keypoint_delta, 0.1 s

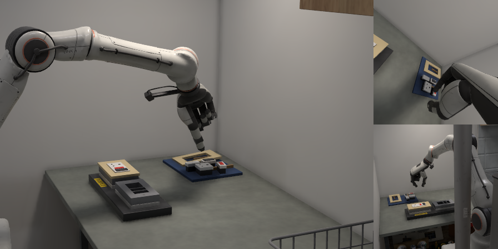R 42 493 1804, 32 95 0, -7 2 100, 15, tips 22 40 176, 22 92 178, 9 62 106, -14 57 93, -30 56 84. Camera 1485, 0 24 97, 100 -1 0

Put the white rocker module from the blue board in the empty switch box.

R511517544513497512501496520t500499500i500501500m499500499r500500500l500500500
